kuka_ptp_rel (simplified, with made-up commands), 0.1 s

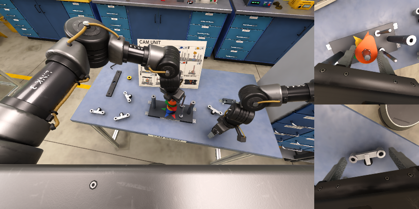R joints 85 51 -124 124 -58 -23 130, 357 -338 878, 0 0 -100, -46 89 0, 109. L joints 92 -7 -108 89 -63 -11 -35, 499 -86 981, 21 -18 -96, -64 -77 0, 55. Torso joints 839. Base. Head 0 57. Camera 120 0 1521, 54 0 -84, 0 -100 0

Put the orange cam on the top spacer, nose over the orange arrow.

R: GRIP(80.5)
L: PTP_REL {A1 0.01, A2 0.01, A3 0.01, A4 0.05, A5 -0.01, A6 -0.02, A7 0.03}
L: GRIP(67.9)
